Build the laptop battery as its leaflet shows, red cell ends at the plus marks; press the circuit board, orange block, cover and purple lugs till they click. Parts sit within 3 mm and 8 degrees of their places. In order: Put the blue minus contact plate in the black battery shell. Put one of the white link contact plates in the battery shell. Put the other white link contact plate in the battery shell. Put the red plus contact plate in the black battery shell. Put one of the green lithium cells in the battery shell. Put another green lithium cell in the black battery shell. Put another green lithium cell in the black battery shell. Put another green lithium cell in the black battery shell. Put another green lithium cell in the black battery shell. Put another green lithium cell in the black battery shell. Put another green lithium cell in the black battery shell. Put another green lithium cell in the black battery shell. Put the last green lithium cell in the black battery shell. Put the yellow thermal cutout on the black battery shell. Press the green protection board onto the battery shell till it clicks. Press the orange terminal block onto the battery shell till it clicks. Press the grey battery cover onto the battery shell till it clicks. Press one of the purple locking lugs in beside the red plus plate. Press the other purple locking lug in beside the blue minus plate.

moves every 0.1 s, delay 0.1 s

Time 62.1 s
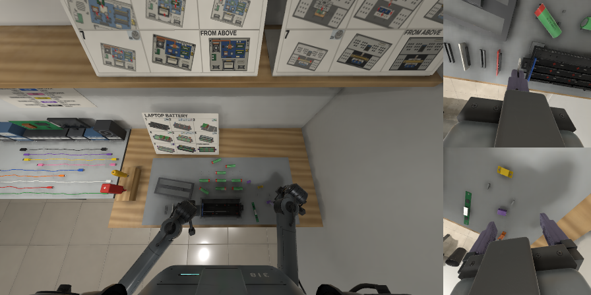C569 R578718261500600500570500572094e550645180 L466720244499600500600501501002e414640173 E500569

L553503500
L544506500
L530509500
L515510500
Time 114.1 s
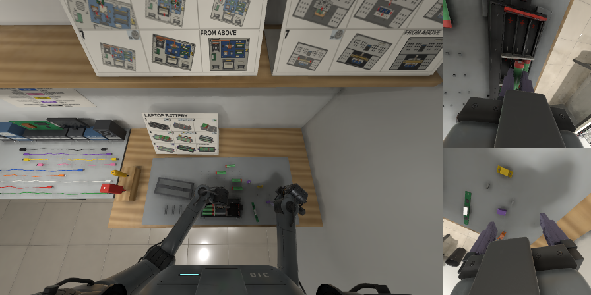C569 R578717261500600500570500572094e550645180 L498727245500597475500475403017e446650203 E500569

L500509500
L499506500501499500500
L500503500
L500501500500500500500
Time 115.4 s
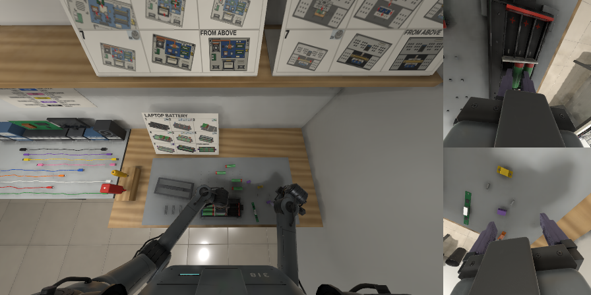C569 R578717261500600500570500572094e550645180 L498730245500597476501476403022e441651207 E500569

L500488504501500500500
L500479512502500500500
L500481531504500500500
L500488552506500500500
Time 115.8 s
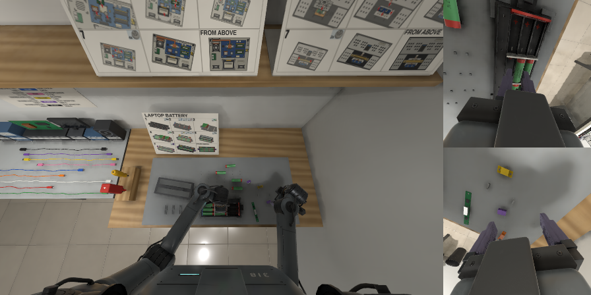C569 R578717261500600500570500572094e550645180 L498724249500598478501478402022e446650204 E500569

L499494564507500500500
L499498565507500500500
L499500562507500500500
L499500558507500500500
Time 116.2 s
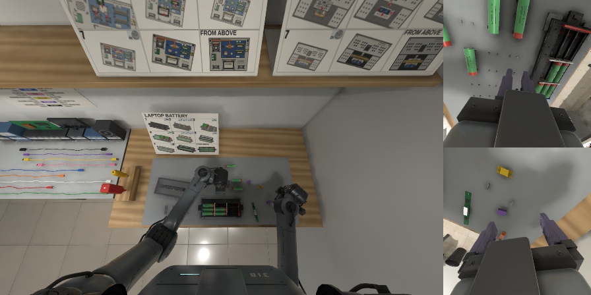C569 R578717261500600500570500572094e550645180 L498722276500599488500488401022e446649221 E500569

L499501549507500500500
L499502538507500500500
L499504524505500500500
L500505513504500500500
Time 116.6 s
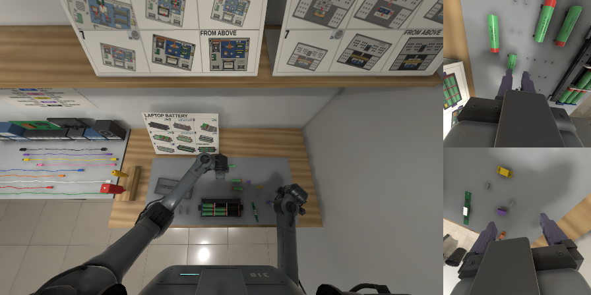C569 R578717261500600500570500572094e550645180 L497723296499600498500498400022e442644238 E500569

L501504505
hold
hold
hold
L501510500500500499508
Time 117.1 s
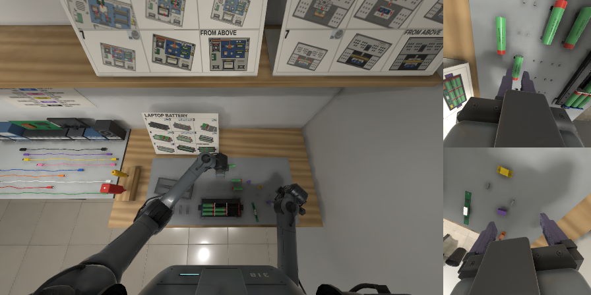C569 R578717261500600500570500572094e550645180 L498724298500600500500500400022e441643241 E500569

L501520500
L500519500
L500512501
L501506501500500500500
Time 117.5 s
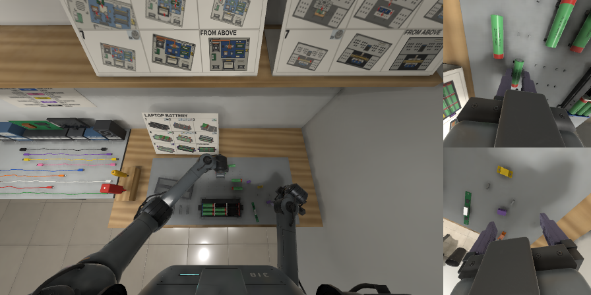C569 R578717261500600500570500572094e550645180 L498731298500600500500500400030e441642243 E500569

hold
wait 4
L500500500500500500470
hold
hold
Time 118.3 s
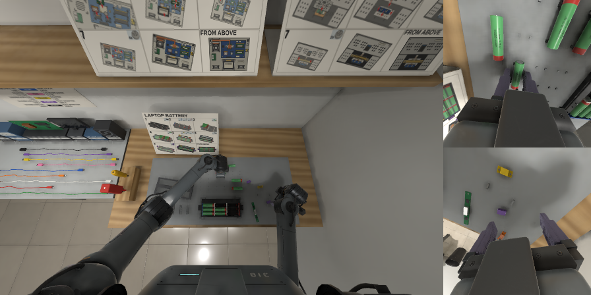C569 R578717261500600500570500572094e550645180 L498732298500600500500500400030e441642244 E500569

hold
hold
hold
L500498500500499500500
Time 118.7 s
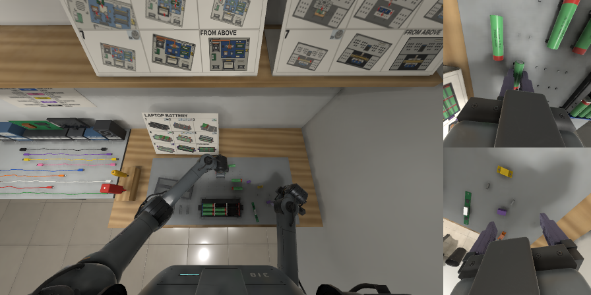C569 R578717261500600500570500572094e550645180 L498732298500600500500500400017e441642244 E500569

L500490499501492500500
L500482496501483500500
L499481489501472501500
L500484483502463501500
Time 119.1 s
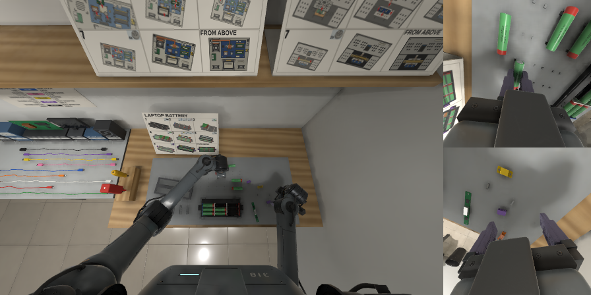C569 R578717261500600500570500572094e550645180 L498727297500600501519501402017e440644240 E500569

L500489478503458502500
L499493476503455502500
L499496475502453502500
L499499474502452503500
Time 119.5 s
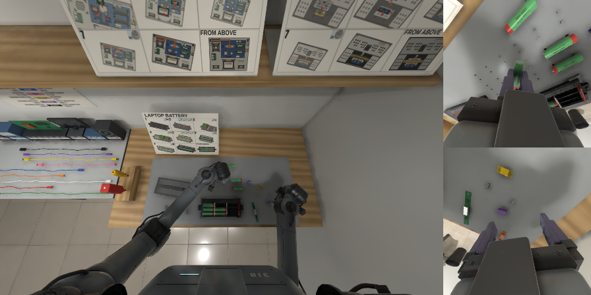C569 R578717261500600500570500572094e550645180 L497722286495600503581506442017e439649222 E500569

L499500473501451504500
L499500473501449504500
L500500473500448503500
L500500472500448503500
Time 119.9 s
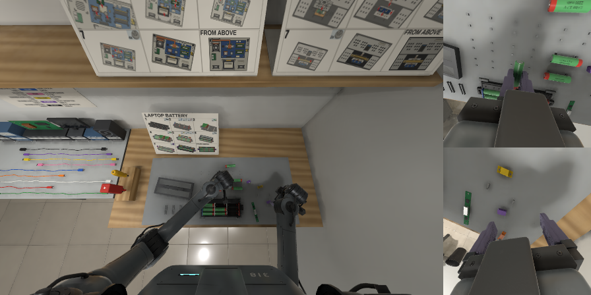C569 R578717261500600500570500572094e550645180 L497722275489599499599511506017e438650216 E500569

L500500472499450504500
L500500472498452504500
L501500473498453502500
L501501472498455502500
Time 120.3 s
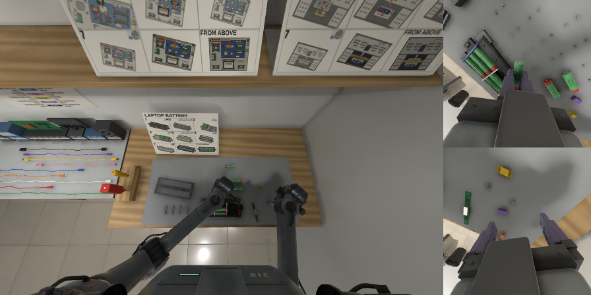C569 R578717262500600500570500572094e550645180 L497722261490599487560516578017e440651206 E500569

L501503473497458502500
L502504475497461501500
L502506483498470501500
L501507490499481501500
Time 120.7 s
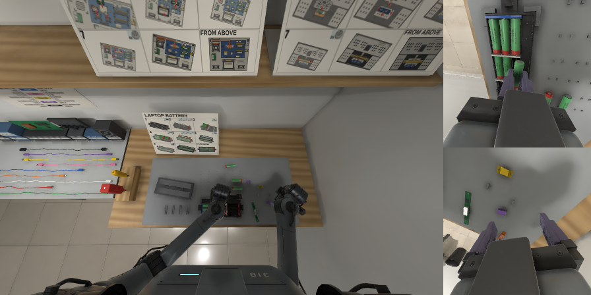C569 R578717261500600500570500572094e550645180 L498724252498598480512520597017e442650199 E500569

L500505497500491500500
hold
L500500500500500500500
hold
hold
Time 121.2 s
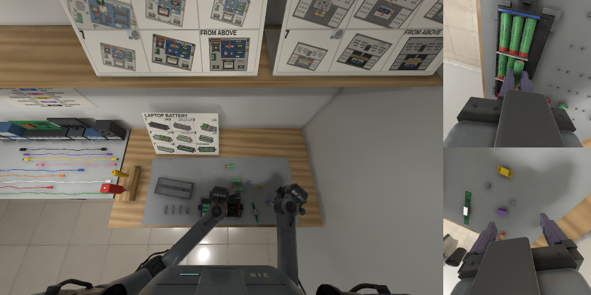C569 R578717261500600500570500572094e550645180 L498725250500598479499521598017e444650195 E500569

hold
L500502501
L500505501
L500508501
L500510500
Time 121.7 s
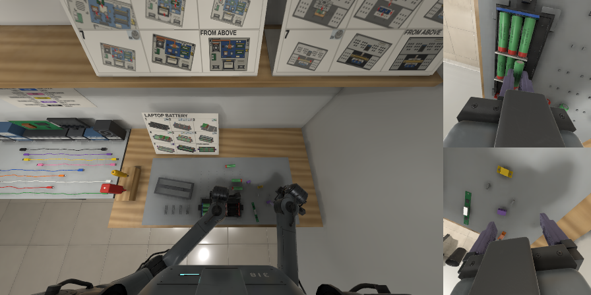C569 R578717261500600500570500572094e550645180 L498727250500598479500521598017e445650195 E500569

L500509500
L501506500
hold
hold
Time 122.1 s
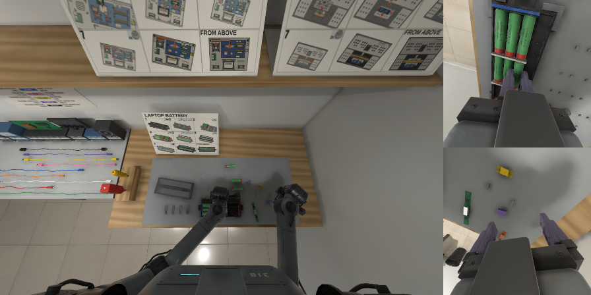C569 R578717261500600500570500572094e550645180 L498730250500598479500521598017e448649195 E500569

hold
L500500500500500500510
L500500500500500500505
hold
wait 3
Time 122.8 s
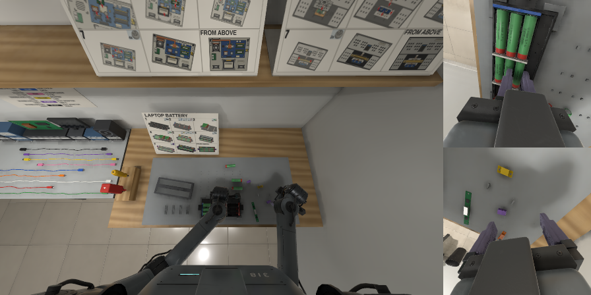C569 R578717261500600500570500572094e550645180 L498730250500598479500521598021e447649195 E500569

Le497501499
hold
Le492501499
hold
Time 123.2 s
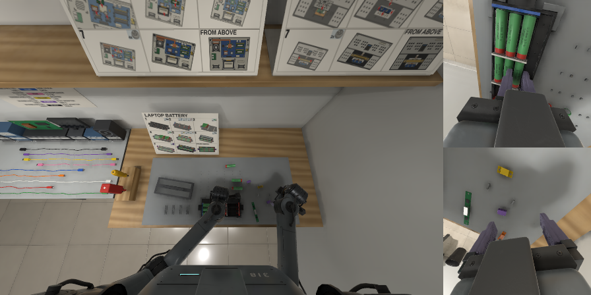C569 R578717261500600500570500572094e550645180 L498730250500598479500521598022e447649195 E500569

Le493500500
hold
Le495500502
hold
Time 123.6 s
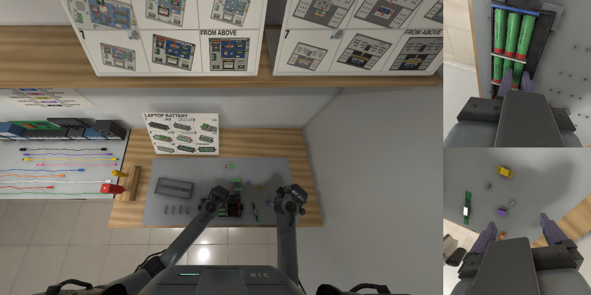C569 R578717261500600500570500572094e550645180 L498730250500598479500521598022e444650195 E500569

L499501500
Le498501506
hold
Le499502509
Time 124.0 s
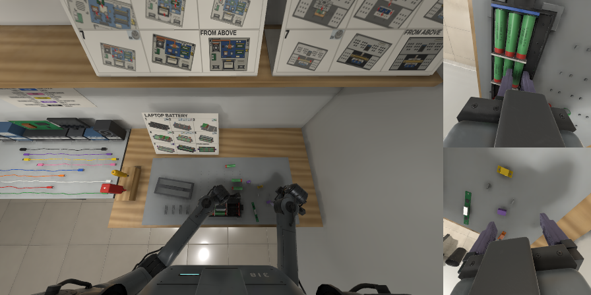C569 R578717262500600500570500572094e550645180 L498730250500598479500521598021e442650196 E500569

L500493502
L501482506501499500500
L506480521502499500500
L511486541503498500500
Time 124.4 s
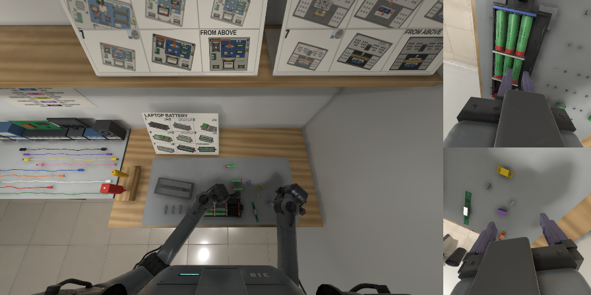C569 R578717261500600500570500572094e550645180 L499724254500598481499519598022e444650199 E500569

L514492555504498500500
L515496558505498500500
L515499558506497501500
L515500559506497501500
